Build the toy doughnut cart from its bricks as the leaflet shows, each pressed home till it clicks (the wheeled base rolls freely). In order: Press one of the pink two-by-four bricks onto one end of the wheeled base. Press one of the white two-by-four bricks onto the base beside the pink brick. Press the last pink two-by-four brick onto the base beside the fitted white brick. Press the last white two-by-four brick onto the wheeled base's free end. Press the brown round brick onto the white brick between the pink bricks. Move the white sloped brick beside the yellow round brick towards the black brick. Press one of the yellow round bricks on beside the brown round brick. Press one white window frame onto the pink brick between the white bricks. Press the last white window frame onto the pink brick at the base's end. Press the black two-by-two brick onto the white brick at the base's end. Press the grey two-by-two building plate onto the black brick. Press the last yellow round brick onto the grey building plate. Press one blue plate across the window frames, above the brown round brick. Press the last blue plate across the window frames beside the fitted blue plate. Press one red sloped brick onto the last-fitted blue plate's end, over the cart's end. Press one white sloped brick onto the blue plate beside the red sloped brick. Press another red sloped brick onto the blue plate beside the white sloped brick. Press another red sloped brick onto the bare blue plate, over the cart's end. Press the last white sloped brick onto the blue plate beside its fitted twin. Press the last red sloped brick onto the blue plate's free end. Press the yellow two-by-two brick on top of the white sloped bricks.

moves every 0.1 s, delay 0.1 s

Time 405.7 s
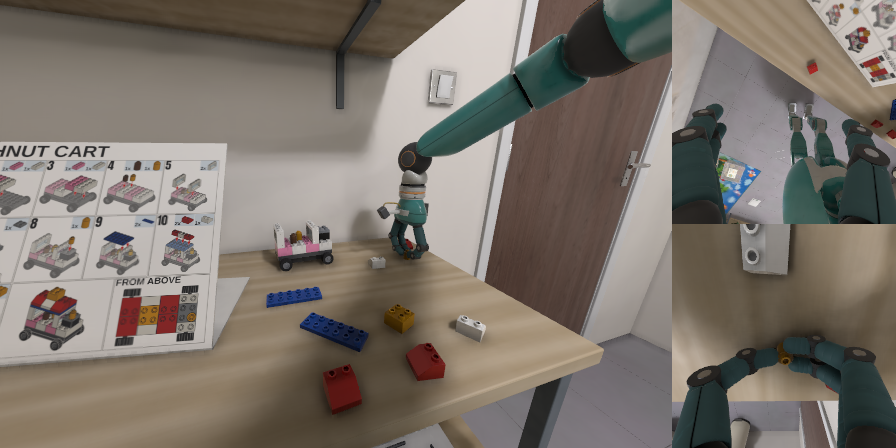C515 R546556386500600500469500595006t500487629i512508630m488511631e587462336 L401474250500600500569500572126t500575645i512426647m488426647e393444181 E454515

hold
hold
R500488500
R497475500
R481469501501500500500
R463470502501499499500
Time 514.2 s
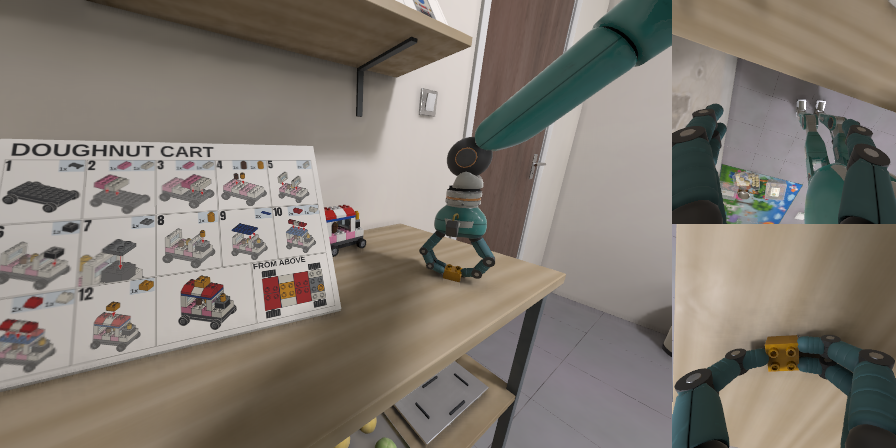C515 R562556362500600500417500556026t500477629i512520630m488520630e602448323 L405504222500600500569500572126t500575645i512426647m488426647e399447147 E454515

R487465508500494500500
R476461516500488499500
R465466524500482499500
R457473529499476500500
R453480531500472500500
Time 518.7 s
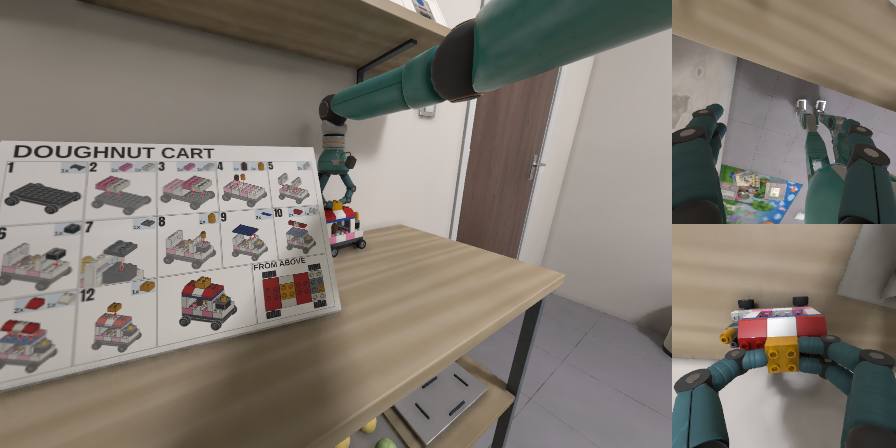C515 R500528403499600500419500441026t500477628i512520630m488520630e547467345 L405504222500600500569500572126t500575645i512426647m488426647e399448147 E454515

R501505501
R501501501t500510496i500491497m500492497e499496500
Rt500503499i500497499m500497499
R500501500t500499500i500501500m500501500
Rt500498500i500502500m500502500
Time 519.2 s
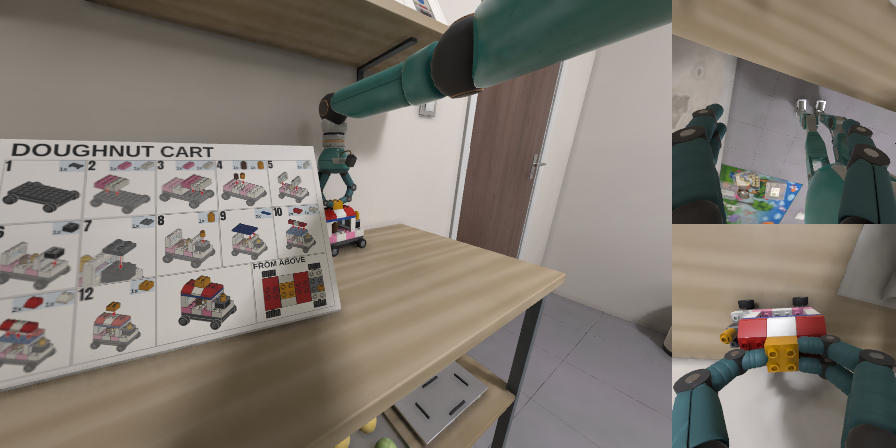C515 R500528403500600500419500441027t500476628i512520630m488520630e547466345 L405504222500600500569500572126t500575645i512426647m488426647e398447147 E454515

Rt500497500i500503500m500503500
Rt500496500i500504500m500504500
Rt500495500i500506500m500506500
Rt500498500
Rt500500501
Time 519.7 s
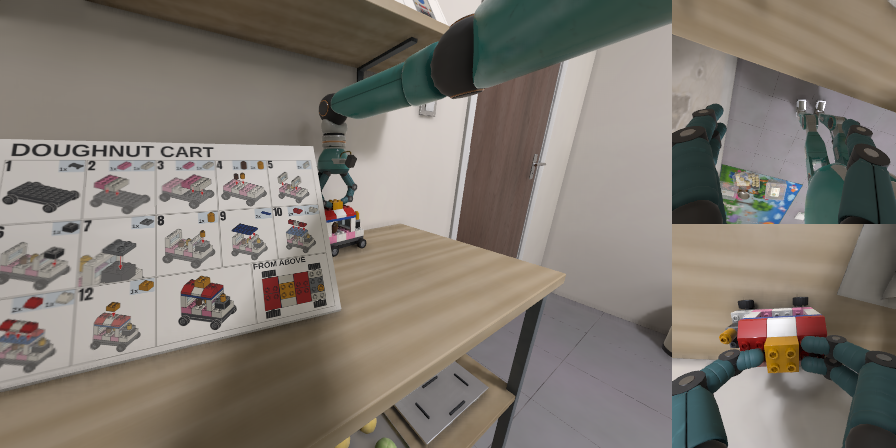C515 R500528402500600500419500441038t500471628i512526630m488526630e547466344 L405504222500600500569500572126t500575645i512426647m488426647e399447147 E454515

Rm500501501
R500498500t500500501
R500487500
R501474499t500496500i500504500m500504500
R503462492t500493505i500507506m500508506
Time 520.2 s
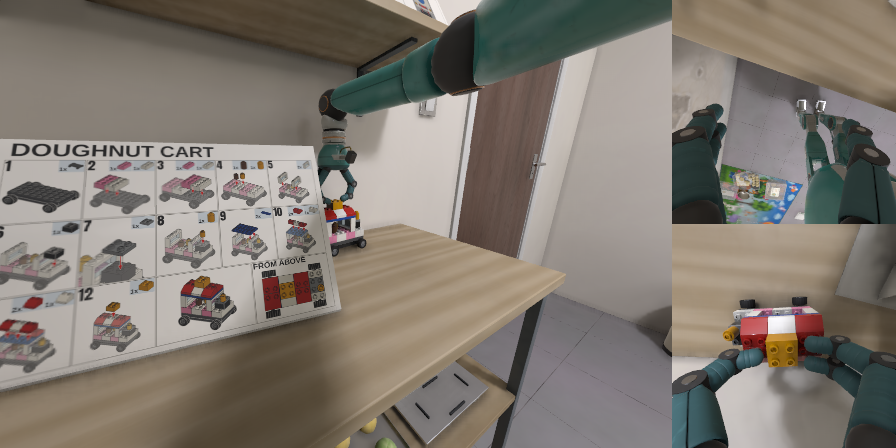C515 R500524402500600500419500441040t500471630i512528630m488528631e547465344 L405504222500600500569500572126t500575645i512426647m488426647e399447147 E454515

R506459483t500492507
R511472470i500506506m500506506
R514489459i500504504m500504503
R517499453t500499501e546488491
R518500449t500499501m500501501e544487488
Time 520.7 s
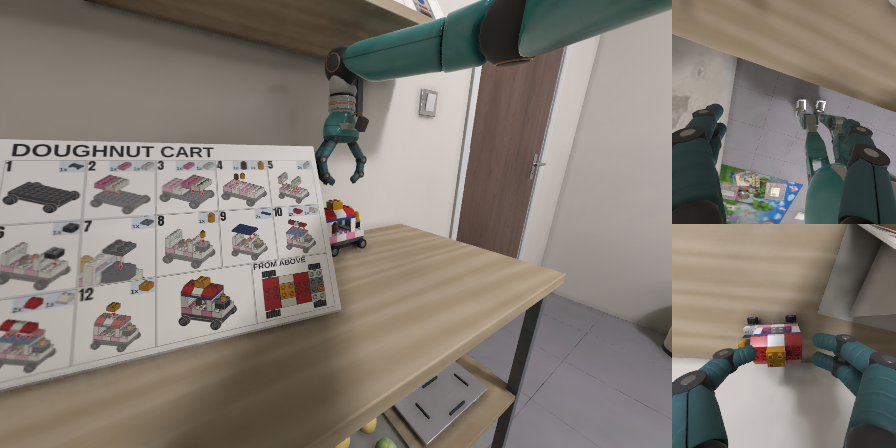C515 R506510387500600500419500441058t500462637i512537638m488537638e562456343 L405504222500600500569500572126t500575645i512426647m488426647e399447147 E454515

R517501450t500500499e538490488
R513501460t500500499e527493489
R508502474t500499500
R504501489t500499501
hold
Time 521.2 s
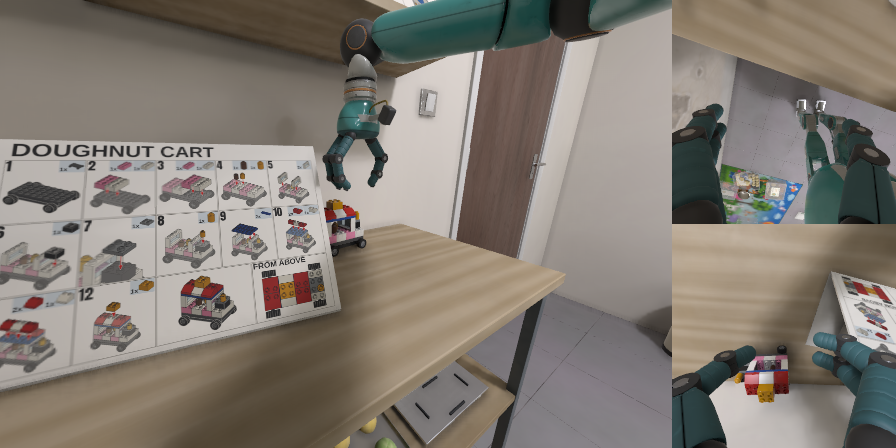C515 R513510367500600500419500441060t500461637i512538639m488538639e580451337 L405504222500600500569500572126t500575645i512426647m488426647e399447147 E454515

hold
hold
hold
hold
hold
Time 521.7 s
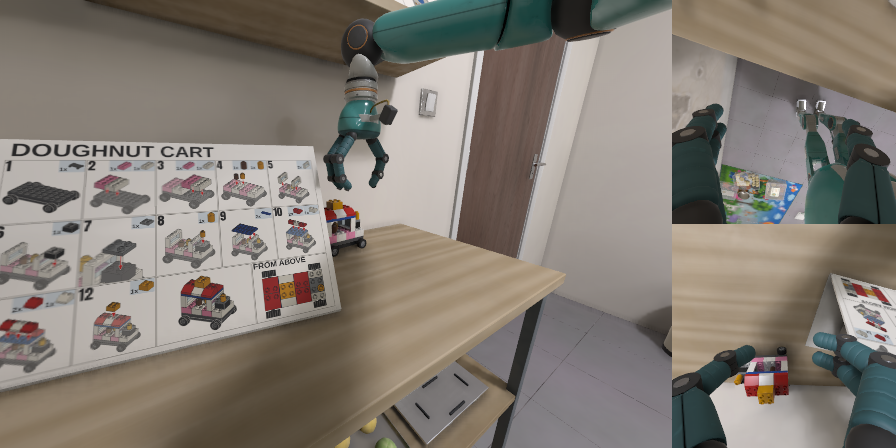C515 R513510367500600500419500441060t500461637i512538639m488538639e580451337 L405504222500600500569500572126t500575645i512426647m488426647e399447147 E454515

hold
hold
hold
hold
hold
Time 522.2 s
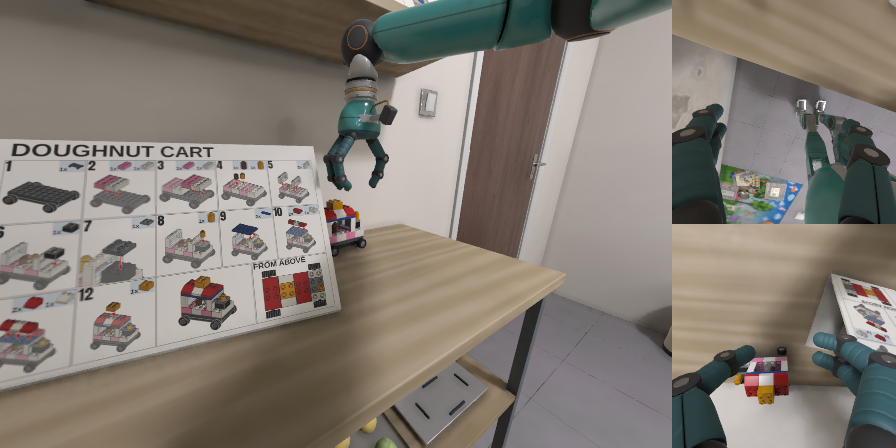C515 R513510367500600500419500441060t500461637i512538639m488538639e580451337 L405504222500600500569500572126t500575645i512426647m488426647e399447147 E454515

done
